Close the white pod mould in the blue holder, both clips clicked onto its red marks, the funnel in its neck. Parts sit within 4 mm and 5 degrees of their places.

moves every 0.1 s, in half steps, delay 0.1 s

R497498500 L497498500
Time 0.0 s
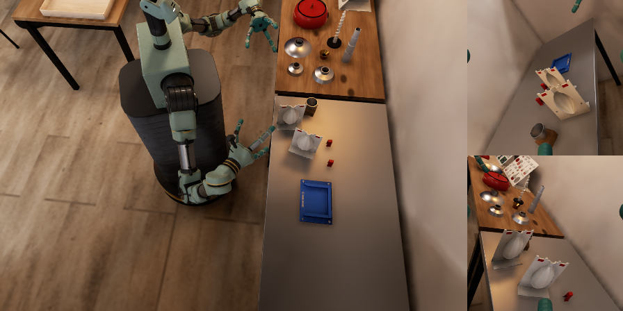C563 R510738391559507580580504440142t500418647i571541647m429541647e442794358 L522745512522507403403508479142t500582647i571459647m429459647e457785583

R497494500 L497494500
R497484500e501486499 L497484500e501486499
R497470503e503472500 L497470500e501472499
R497452503e503456500 L497454503e501456499
R497438503e505444497 L497440503e503444500
R497430500e508436494 L497430503e506438502
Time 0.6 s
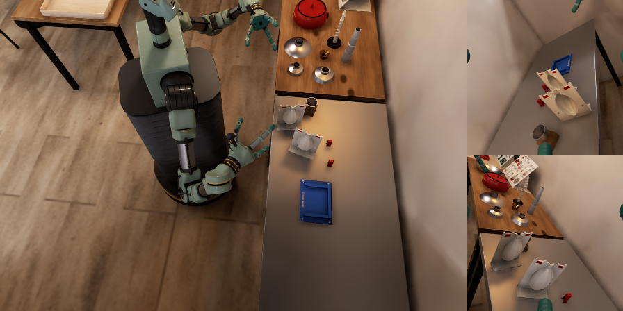C563 R510732391559507580580504440142t500418647i571541647m429541647e443789358 L522739512522507403403508479142t500582647i571459647m429459647e457780583

R497430500e505436494 L497430500e506438502
R497436500e503440497 L497436500e503440500
R497440500e500442500 L497442500e501442499
R496440502e501444501 L496442502e500442500
R496444502e500446503 L496444502e499444499
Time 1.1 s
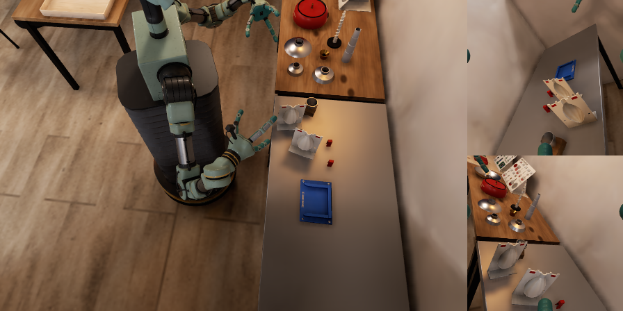C563 R510721391559507580580504440142t500418647i571541647m429541647e443776357 L522727512522507403403508479142t500582647i571459647m429459647e458768583

R497442503e501444501 L496442502e500444500
R497442503e500444500 L499442501e501444499
R499442501e500444500 L499442501e501444499
R497444500e499444501 L499444501e501444499
R497444500e500444503 L497444500e499444499
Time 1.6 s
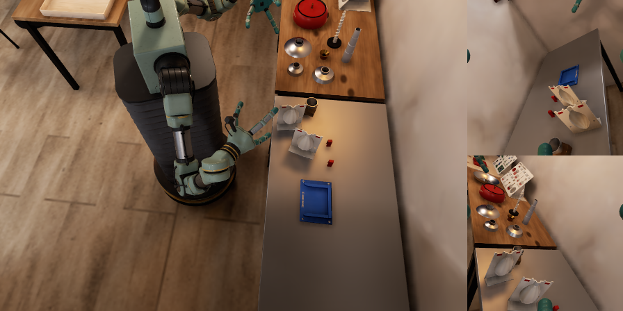C563 R510708391559507580580504440142t500418647i571541647m429541647e443765357 L522715512522507403403508479142t500582647i571459647m429459647e458756583

R496444502e500444503 L496444502e499444499
R496448502e496446504 L496448502e497446497
R496458502e493456507 L496458502e494454498
R496474502
hold
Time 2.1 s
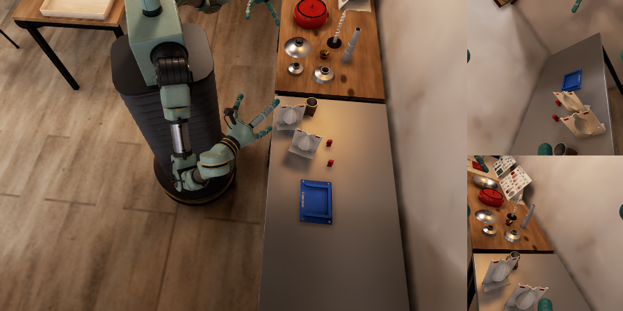C563 R510699391559507580580504440142t500418647i571541647m429541647e442756358 L522706512522507403403508479142t500582647i571459647m429459647e457746583

R499494501
R499496501
hold
hold
hold
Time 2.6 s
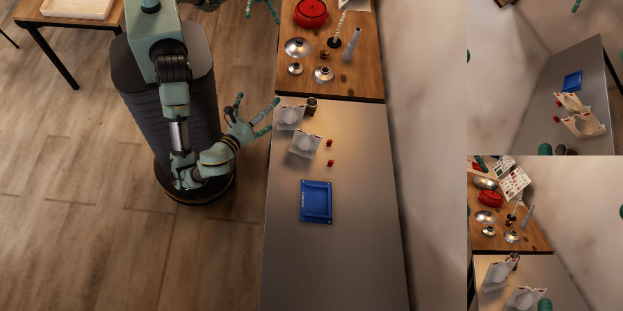C563 R510699391559507580580504440142t500418647i571541647m429541647e442755358 L522706512522507403403508479142t500582647i571459647m429459647e456746583

B501500498
B504498490
B510495478
B516492464
B521490451
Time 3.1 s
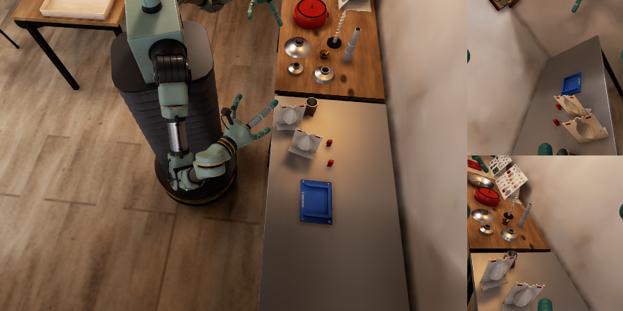C563 R508699384565507576576504435142t500418647i571541647m429541647e440755356 L528705504515507401401508486142t500582647i571459647m429459647e466746580

B526487440
B530484431
B532482424
B534482419
B535481417
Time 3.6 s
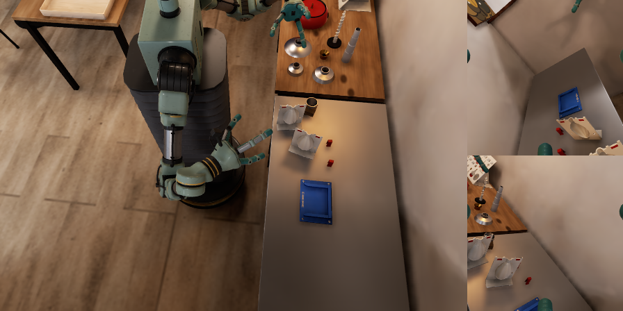C563 R502699360580507559559504420142t500418647i571541647m429541647e427755348 L549706473492507401401508508142t500582647i571459647m429459647e507746559

B535481418
B533482421
B531484427
B527485435
B523488445
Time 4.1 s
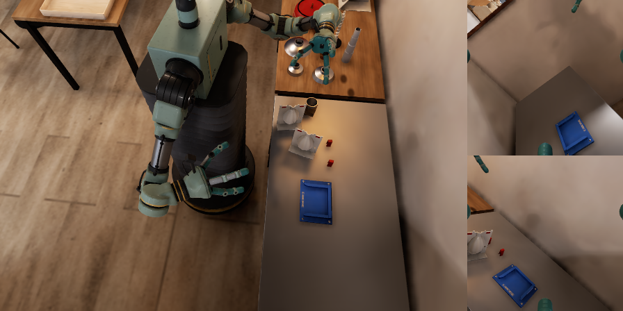C563 R487699335593507536536504407142t500418647i571541647m429541647e412755344 L562706432467507406406508534142t500582647i571459647m429459647e544746527

B518491456
B513494469
B507496484
hold
hold
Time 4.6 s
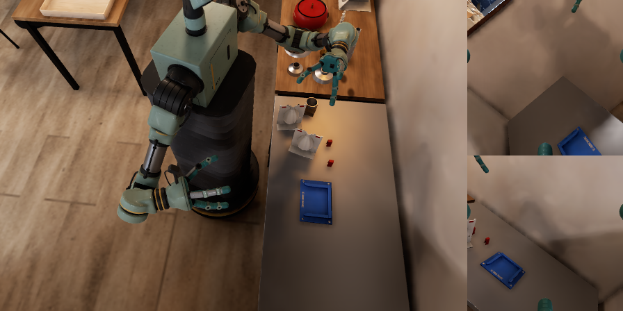C563 R480699328596507527527504404142t500418647i571541647m429541647e406755343 L563705417458507410410508543142t500582647i571459647m429459647e555746513

hold
hold
hold
hold
hold
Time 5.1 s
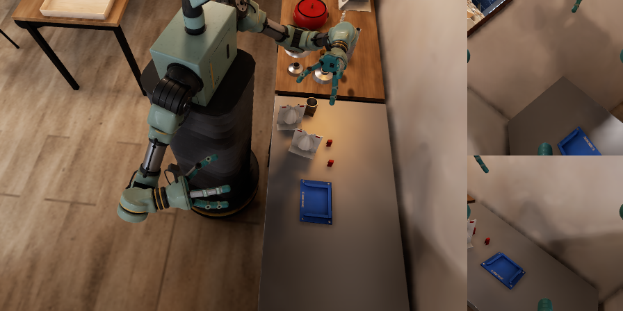C563 R480699328596507527527504404142t500418647i571541647m429541647e406755343 L563706417458507410410508543142t500582647i571459647m429459647e555746513

L497496503
hold
hold
hold
hold
L495512512508502499500t500495500i495503500m505503500
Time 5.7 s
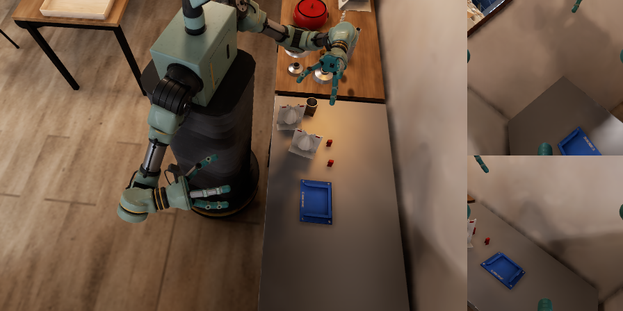C563 R480699328596507527527504404142t500418647i571541647m429541647e406755343 L563705417458507410410508543142t500582647i571459647m429459647e555746513

L490528523518504497500t500488500i489506500m511506500
L484546536528506495500t500488500i490506500m510506500
L481556542534508495500t500491500i491505500m509505500
L479564548539510495500t500494500i490506500m510506500
L479570551544512496500t500495500i490506500m510506500
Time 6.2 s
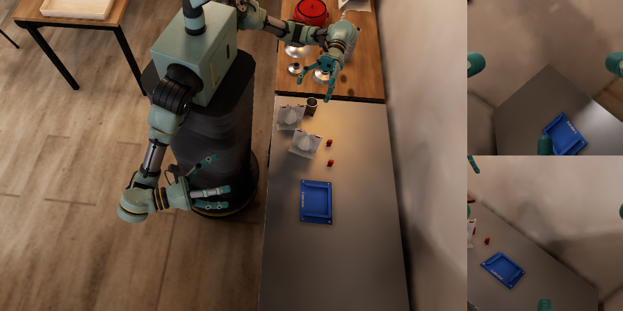C563 R480699328596507527527504404142t500418647i571541647m429541647e406755343 L560716424454526415412501548112t500566647i555469647m445468647e555742521

L479574554548512494500t500495500i491505500m509505500
L481576552548512494500t500493500i490506500m510506500
L485578553549512493500t500492500i490506500m510506500
L491580553549512493500t500492500i490506500m510506500
L498580554551512494500t500492500i490506500m510506500
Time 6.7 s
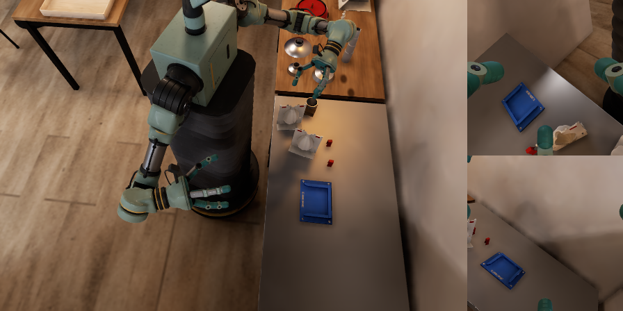C563 R480699328596507527527504404142t500418647i571541647m429541647e406755343 L557731433450551430416490553085t500556647i541476647m459476647e558733530

L505582552551512494500t500491500i489506500m511506500
L512582550551512494500t500491500i489506500m511506500
L516582549551514494500t500489500i489506500m511506500e523466489
L523580547551514494500t500488500i495503500m505503500
L528580546549512493500t500488500i496502500m504502500
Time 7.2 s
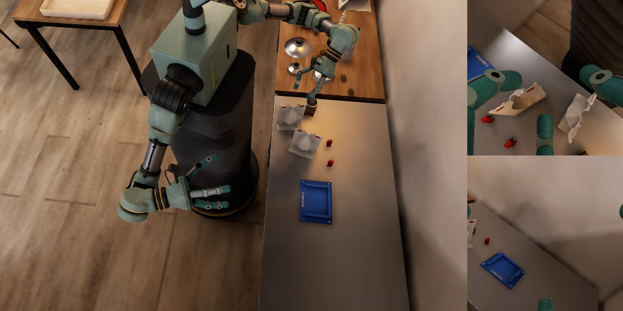C563 R480699328596507527527504404142t500418647i571541647m429541647e406755343 L559749444447573457420474554053t500541647i527484647m473484647e562725530

L534578543546512493500t500491499
L534576540546512493500t500493498i489507496m511507496e529458470
L532570536543510493500t500496500i499501500m501501500e535438469
L529564534539510495500t500494499i494504498m506504498e538426466
L528554532534508495500t500487496i488507494m512507494e536424465
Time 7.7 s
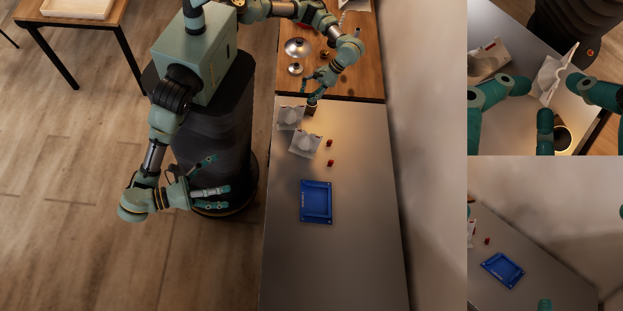C563 R480699328596507527527504404142t500418647i571541647m429541647e406755343 L567766453448585488423460550033t500528646i520489645m480489645e568716525

L523544528528506495500t500499501i504498501m496498501e529436467
L514528520520504496500e520456475
Li510494504m490494504
L500504506
Lt500501500
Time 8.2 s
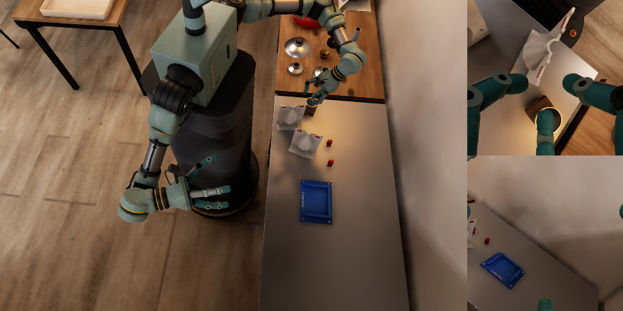C563 R480699328596507527527504404142t500418647i571541647m429541647e406755343 L569771456450587498423457547041t500528647i525486647m475486647e571707521

hold
hold
hold
hold
L497496503
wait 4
L490522502
L482546500
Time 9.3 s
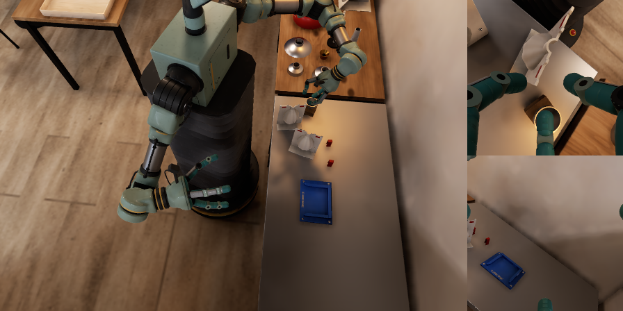C563 R480699328596507527527504404142t500418647i571541647m429541647e406755343 L569771456450587498423457547041t500529647i525486647m475486647e571707521

L472566499
L464570498
L463566499
L465558501
L475540502
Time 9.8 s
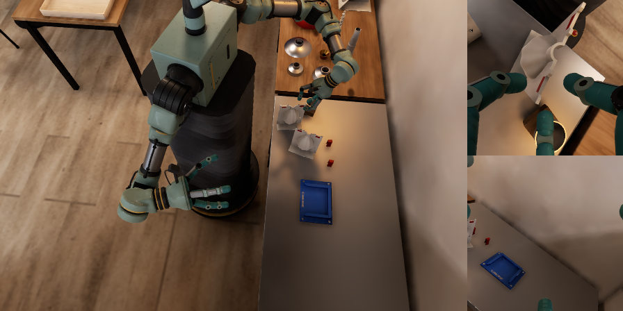C563 R480699328596507527527504404142t500418647i571541647m429541647e406755343 L564783455450587498423456547041t500529647i525486647m475486647e569715521

hold
L494506500
hold
hold
hold
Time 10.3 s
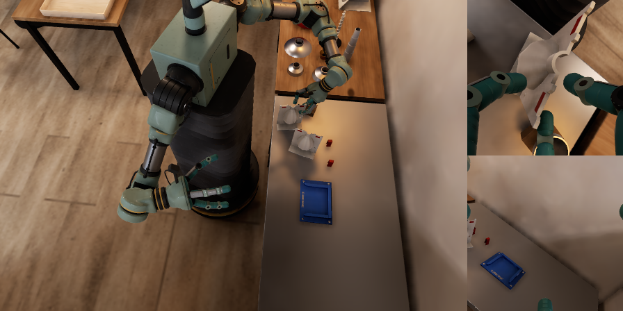C563 R480699328596507527527504404142t500418647i571541647m429541647e406755343 L561787455450587498423457547041t500529647i525486647m475486647e569717521

L497500503t500494500i495503500m505503500
L497502503497498500500
L497504503t500494500i495503500m505503500
Lt500494500i495503500m505503500
L499500501500500500500t500494500i495503500m505503500
Lt500494500i495503500m505503500
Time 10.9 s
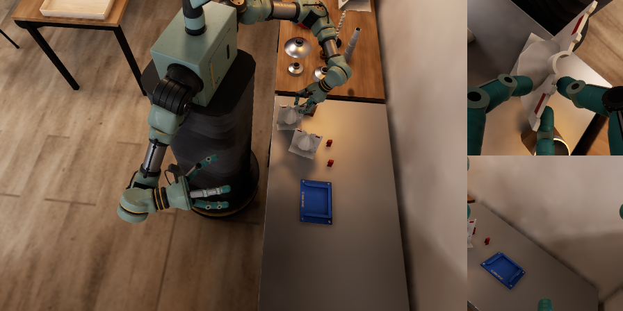C563 R480699328596507527527504404142t500418647i571541647m429541647e406755343 L561788455450586497423457547024t500519647i518490647m482490647e568718521

Lt500494500i495503500m505503500
Lt500494500i495503500m505503500
Lt500494500i495503500m505503500
Lt500494500i495503500m505503500
Lt500494499i495503499m505503499
